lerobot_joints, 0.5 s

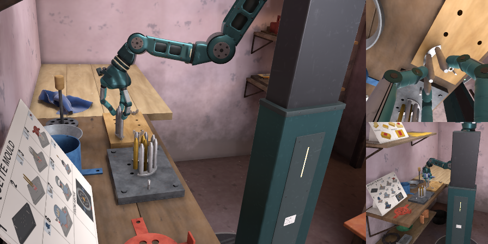R joints -63 19 77 14 -58 159, 278 431 116, 0 0 -100, -16 -99 0, 44, tips 0 -7 151, 38 22 152, -35 20 152. Torso joints 833. Base. Camera -745 740 539, 80 -45 -39, -46 -89 8
{"j1.pos": -62.6, "j2.pos": 18.7, "j3.pos": 77.0, "j4.pos": 13.5, "j5.pos": -58.0, "j6.pos": 158.7, "grip.pos": 30, "thumb_x.pos": 0.0, "thumb_y.pos": -6.7, "thumb_z.pos": 150.8, "index_x.pos": 37.7, "index_y.pos": 21.7, "index_z.pos": 152.1, "middle_x.pos": -35.5, "middle_y.pos": 20.5, "middle_z.pos": 152.1, "t1.pos": 833.3, "forward.pos": 0.0, "left.pos": 0.0, "turn_left.pos": 0.0}

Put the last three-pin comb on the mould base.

{"j1.pos": -64.1, "j2.pos": 28.8, "j3.pos": 67.3, "j4.pos": 12.9, "j5.pos": -57.8, "j6.pos": 159.2, "grip.pos": 19, "thumb_x.pos": 0.0, "thumb_y.pos": 10.6, "thumb_z.pos": 139.5, "index_x.pos": 7.6, "index_y.pos": 4.7, "index_z.pos": 141.1, "middle_x.pos": -6.4, "middle_y.pos": 3.4, "middle_z.pos": 140.1, "t1.pos": 833.5, "forward.pos": -0.1, "left.pos": 0.0, "turn_left.pos": 0.0}
